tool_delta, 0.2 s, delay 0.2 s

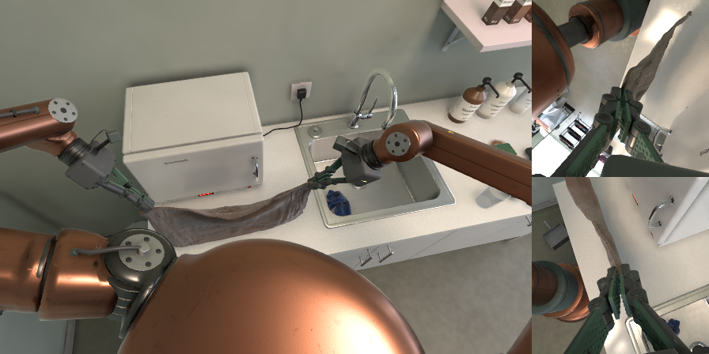R 134 692 377, -55 83 9, -5 -14 99, 2. L -302 669 305, 56 79 -27, -17 42 89, 2. Camera 1951, 0 87 50, 100 0 0

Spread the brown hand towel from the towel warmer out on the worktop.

R500500500500500500498 L500500500500500500498
